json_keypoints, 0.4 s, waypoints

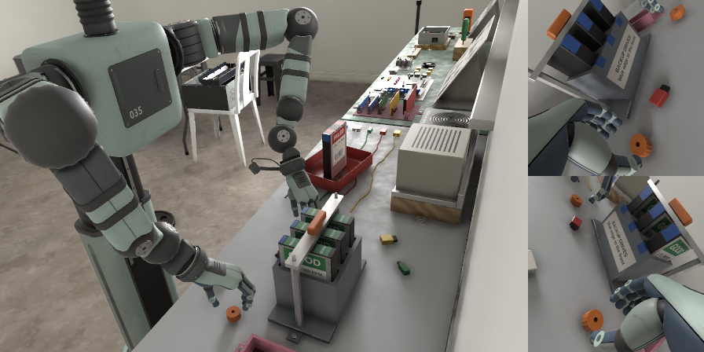R 378 -149 53, -1 1 -100, 81 58 -1, 43, tips 13 11 104, 18 67 105, 4 68 105, -11 67 102. L 403 137 53, -1 0 -100, -82 57 1, 43, tips 13 -11 104, 17 -67 106, 3 -67 105, -11 -67 102. Base. Camera 758 -570 650, -46 73 -51, 87 48 -11
{"right": {"points": [379.9, -150.1, 173.1, 352.7, -167.7, 53.3, 404.0, -130.9, 52.9], "thumb": [12.9, 11.5, 104.2], "index": [17.7, 66.8, 105.2], "middle": [3.6, 67.6, 105.4], "ring": [-10.8, 67.1, 102.4]}, "left": {"points": [404.2, 137.5, 173.3, 377.1, 155.0, 53.5, 429.0, 119.3, 53.1], "thumb": [12.7, -11.4, 104.2], "index": [17.3, -67.0, 105.6], "middle": [3.0, -66.8, 105.4], "ring": [-11.0, -67.5, 102.5]}, "base": [0.0, 0.0, 0.000]}

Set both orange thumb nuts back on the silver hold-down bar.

{"right": {"points": [381.6, -150.1, 134.5, 354.6, -167.9, 14.6, 406.3, -130.6, 14.3], "thumb": [13.0, 11.3, 104.2], "index": [17.7, 67.0, 105.2], "middle": [3.7, 67.9, 105.5], "ring": [-10.8, 67.3, 102.4]}, "left": {"points": [403.4, 137.9, 134.8, 376.6, 155.1, 14.9, 428.3, 119.7, 14.7], "thumb": [12.8, -11.1, 104.2], "index": [17.1, -66.5, 105.5], "middle": [3.1, -66.3, 105.3], "ring": [-11.0, -67.7, 102.5]}, "base": [0.1, -0.1, 0.000]}
